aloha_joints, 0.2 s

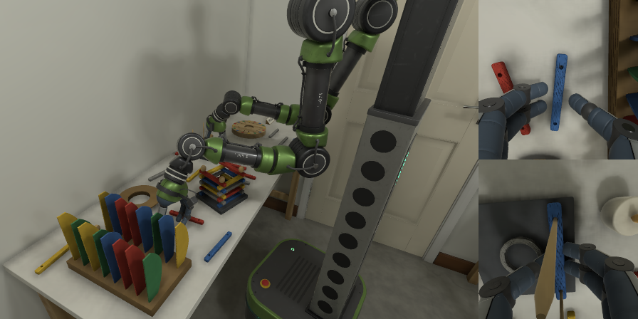R joints -37 13 87 -15 -62 -156, 523 77 816, 0 0 -100, -96 -26 0, 8, tips 0 -13 145, 12 13 146, -12 12 146. L joints 48 -12 116 -26 -73 -139, 281 514 824, 0 0 -100, 2 100 0, 24, tips 0 21 145, 12 -20 146, -12 -20 146. Torso joints 635. Base. Camera -204 877 1381, 52 -70 -50, -78 -62 5
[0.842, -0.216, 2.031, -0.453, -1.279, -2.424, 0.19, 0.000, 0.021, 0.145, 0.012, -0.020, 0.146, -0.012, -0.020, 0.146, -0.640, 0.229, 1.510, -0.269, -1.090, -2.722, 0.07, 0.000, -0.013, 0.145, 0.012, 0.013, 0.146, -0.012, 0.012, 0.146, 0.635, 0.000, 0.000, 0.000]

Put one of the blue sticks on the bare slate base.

[0.842, -0.216, 2.031, -0.453, -1.279, -2.424, 0.19, 0.000, 0.022, 0.146, 0.012, -0.020, 0.147, -0.012, -0.020, 0.147, -0.640, 0.230, 1.510, -0.269, -1.090, -2.723, 0.08, 0.000, -0.015, 0.144, 0.012, 0.014, 0.146, -0.012, 0.014, 0.146, 0.635, 0.000, 0.000, 0.000]
